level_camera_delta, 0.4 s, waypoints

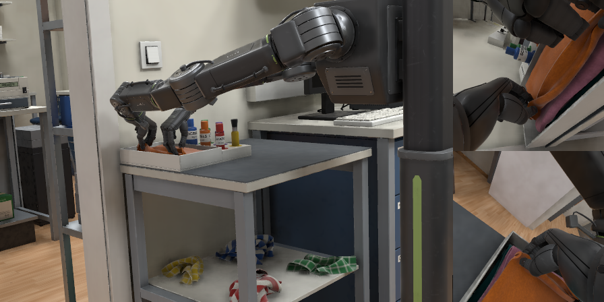R -148 245 1620, 5 100 5, -76 7 -65, 2, tips 16 35 103, 20 52 106, 6 48 105, -8 34 50, -18 34 45. L -262 241 1727, -30 88 36, -61 11 -79, 0, tips 17 -36 103, 20 -53 106, 5 -46 104, -9 -35 50, -18 -33 46. Base. Camera 1095, -1 15 99, 100 5 0

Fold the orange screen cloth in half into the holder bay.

R502497500499500502522t496487501i500503499m500508501r500500504l500500503 L500499501498500502522t494513502i500499499m500491501r500502505l500500503
